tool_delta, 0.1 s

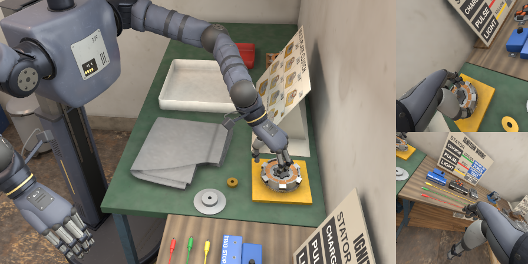R -299 653 443, 0 100 0, 87 0 -49, 96, tips 15 -12 123, 21 106 124, 4 106 125, -13 107 122, -28 104 102. L 174 757 727, 0 100 0, -79 0 61, 57, tips 15 -10 124, 24 -82 125, 6 -83 125, -10 -40 66, -21 -39 59. Camera 1705, -2 65 76, 100 4 0

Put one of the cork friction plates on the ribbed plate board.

R500500500 L471480500500500498501t500500500i500500500m500500500r500500500l501500500
